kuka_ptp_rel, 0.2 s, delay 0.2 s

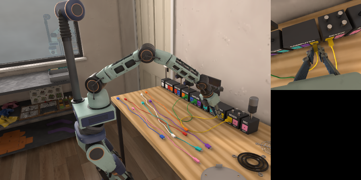R joints 37 56 7 71 20 29 -48, 692 -333 52, 50 -1 -87, -1 -100 0, 18. Torso joints 387. Base. Camera -215 -1141 685, 37 85 -36, 90 -42 -6

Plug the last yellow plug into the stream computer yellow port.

PTP_REL {A1 -0.05, A2 0.09, A3 -0.03, A4 -0.15, A5 -0.02, A6 0.06, A7 0.05}
GRIP(0.0)
